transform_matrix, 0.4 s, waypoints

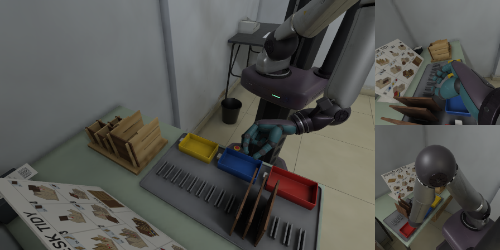R 429 191 151, 82 11 -56, 18 -98 8, 14, tips 15 32 125, 23 61 125, 6 61 125, -10 40 66, -21 39 59. Base. Camera 767 361 558, -44 -61 -66, -79 61 -5
matrix: 0.539 0.180 0.823 0.429 0.165 -0.980 0.106 0.191 0.826 0.079 -0.558 0.151; gripper: 0.014; thumb: 0.015 0.032 0.125; index: 0.023 0.061 0.125; middle: 0.006 0.061 0.125; ring: -0.010 0.040 0.066; little: -0.021 0.039 0.059
base: 0.000 0.000 0.000

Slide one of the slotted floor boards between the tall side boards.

matrix: 0.404 0.036 0.914 0.383 0.144 -0.989 -0.025 0.271 0.903 0.142 -0.405 0.102; index: 0.024 0.061 0.126
